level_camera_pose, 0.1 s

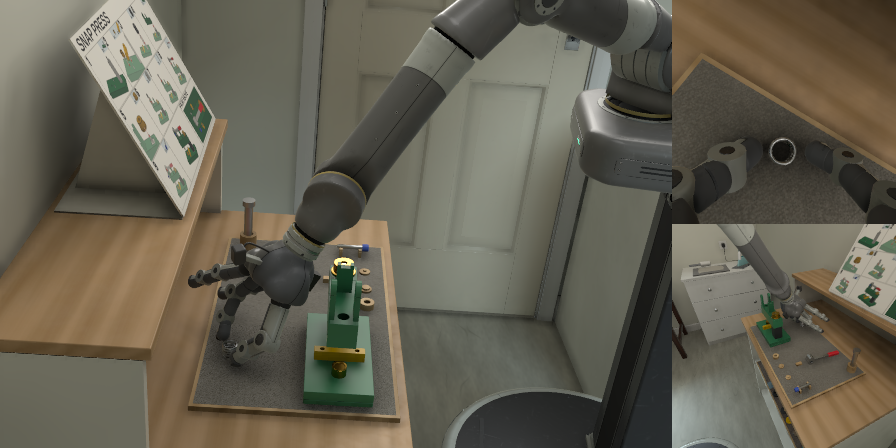R -101 750 1040, -51 84 -16, -46 -10 88, 35, tips 0 -30 175, 30 125 157, 0 28 178, -30 122 159. Camera 1546, 3 46 89, 100 -7 0
R475688510449584484454490588035t500500500i500500500m500500500r500500500

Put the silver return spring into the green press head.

Rt500501501i500499500m500498500r500503497
